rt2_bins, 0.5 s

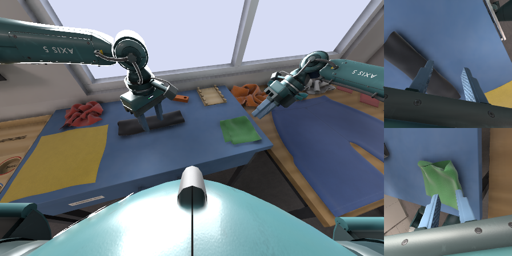R 475 -256 870, -14 54 -83, 26 -79 -55, 28. L 398 128 907, -1 1 -100, -82 58 1, 51. Base. Head 0 49. Camera 107 0 1209, 66 0 -75, 0 -100 0

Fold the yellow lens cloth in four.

0 134 144 152 70 109 147 162 128 128 128 128 128 128 138 128 128 128 128 128
